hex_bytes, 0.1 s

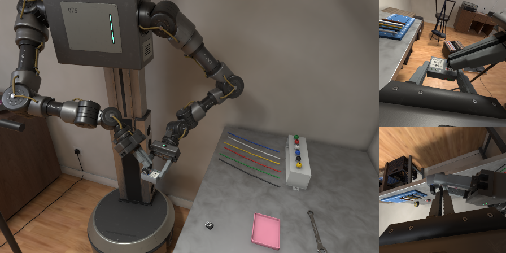R -136 571 701, 65 70 -32, 44 0 90, 6. L -116 608 694, -40 41 -82, -90 0 44, 65. Camera 727, 2 51 86, 100 -3 0

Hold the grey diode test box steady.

800800800800800800FFE8008008008008008007FF
